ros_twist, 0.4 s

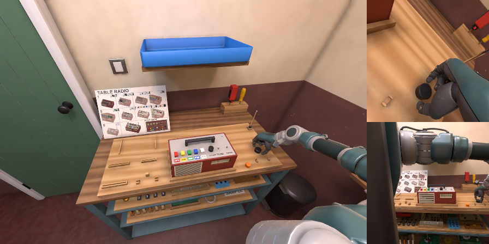R 329 -653 39, 0 1 -100, 99 -10 0, 29, tips 15 16 124, 15 77 126, 6 43 74, -10 40 66, -22 39 60. Base. Head -31 40. Camera 124 -51 639, 66 -39 -64, -51 -86 0

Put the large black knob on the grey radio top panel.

twist: {linear: {x: 0.002, y: -0.001, z: -0.005}, angular: {x: 0.00, y: 0.00, z: 0.00}}
gripper: {position: 0.025}
thumb: {thumb_x: 0.000, thumb_y: 0.012, thumb_z: 0.000}
index: {index_x: 0.000, index_y: -0.010, index_z: 0.000}
middle: {middle_x: 0.000, middle_y: 0.000, middle_z: 0.000}
ring: {ring_x: 0.000, ring_y: 0.000, ring_z: 0.000}
little: {little_x: 0.000, little_y: 0.000, little_z: 0.000}
cmd_vel: {linear: {x: 0.000, y: 0.000}, angular: {z: 0.000}}
head: {pan: 0.00, tilt: 0.00}
